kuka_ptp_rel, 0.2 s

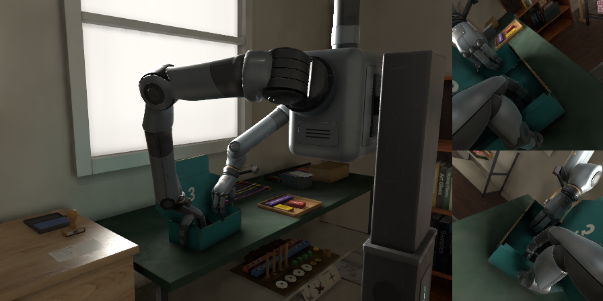R joints 70 51 -99 90 124 -33 -69, 513 -106 856, 1 -1 -100, -6 100 -1, 19, tips 17 29 122, 25 64 123, 6 67 122, -13 42 59. L joints 85 37 -141 86 28 18 45, 495 92 822, 0 9 -100, -1 100 9, 59, tips 17 -7 123, 27 -84 124, 6 -82 124, -13 -41 65. Torso joints 770. Base. Camera -292 868 1296, 63 -76 -16, -77 -63 0

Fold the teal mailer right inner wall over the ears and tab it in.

R: PTP_REL {A1 -0.36, A2 0.26, A3 0.29, A4 -0.19, A5 0.09, A6 -0.30, A7 -0.52}
R: GRIP(0.3)
R: SET_thumb({thumb_x 0.0, thumb_y 4.5, thumb_z -1.7})
R: SET_index({index_x -0.2, index_y -2.8, index_z -0.6})
R: SET_middle({middle_x 0.0, middle_y -1.8, middle_z -0.5})
R: SET_ring({ring_x -0.1, ring_y 1.2, ring_z -1.1})
L: GRIP(57.3)
